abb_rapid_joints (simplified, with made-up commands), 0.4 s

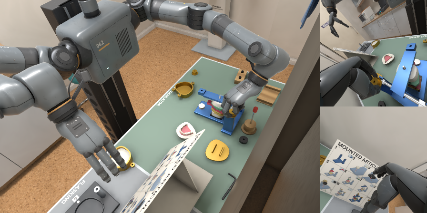R joints 44 131 -39 114 -67 53 -159, 469 -380 309, -1 0 -100, 98 -17 -1, 96, tips 17 -13 122, 29 106 123, 6 107 125, -18 107 121. L joints 82 30 -62 49 120 -90 -84, 640 40 142, 0 -4 -100, 49 87 -4, 20, tips 17 -27 123, 25 -64 125, 6 -65 125, -14 -43 56. Torso joints 660. Base. Camera 789 -471 766, -47 47 -75, 80 59 -14
T_ROB_R: MoveAbsJ [44.2,131.4,-39.4,113.6,-66.8,52.9,-158.6], v10, fine, tool0;
T_ROB_R: g_MoveTo 96.0;
T_ROB_R: Set_thumb [16.9,-12.7,121.9];
T_ROB_R: Set_index [29.1,106.0,123.5];
T_ROB_R: Set_middle [5.6,107.0,124.6];
T_ROB_R: Set_ring [-18.0,106.8,121.1];
T_ROB_L: MoveAbsJ [82.3,29.8,-62.4,49.2,120.2,-89.5,-84.3], v10, fine, tool0;
T_ROB_L: g_MoveTo 20.4;
T_ROB_L: Set_thumb [17.0,-27.4,123.4];
T_ROB_L: Set_index [25.0,-63.7,124.7];
T_ROB_L: Set_middle [5.6,-64.9,124.9];
T_ROB_L: Set_ring [-13.6,-42.9,56.1];
Set_torso [660.4];
Set_base [0.0,0.0,0.0];

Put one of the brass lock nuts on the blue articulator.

T_ROB_R: MoveAbsJ [44.2,131.4,-39.8,113.6,-66.9,52.5,-158.8], v10, fine, tool0;
T_ROB_R: Set_thumb [16.8,-12.7,121.9];
T_ROB_L: MoveAbsJ [80.1,50.2,-72.6,84.7,112.3,-53.9,-36.7], v400, fine, tool0;
T_ROB_L: g_MoveTo 34.2;
T_ROB_L: Set_thumb [17.0,-21.0,123.3];
T_ROB_L: Set_index [26.1,-72.8,124.7];
T_ROB_L: Set_middle [5.6,-71.4,124.8];
T_ROB_L: Set_ring [-13.6,-39.9,62.2];
Set_torso [662.3];
Set_base [-0.2,0.0,0.0];
